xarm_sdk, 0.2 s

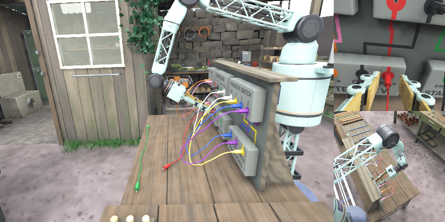R 549 58 147, -86 9 -50, 11 99 0, 42. Camera 756 1141 494, 2 -95 -32, -100 -1 -4
arm.set_servo_cartesian([549.4, 57.7, 146.6, -179.9, -60.2, 173.8])
arm.set_gripper_position(205)

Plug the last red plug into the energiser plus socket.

arm.set_servo_cartesian([597.2, 62.2, 164.7, -179.9, -60.2, 170.8])
arm.set_gripper_position(224)
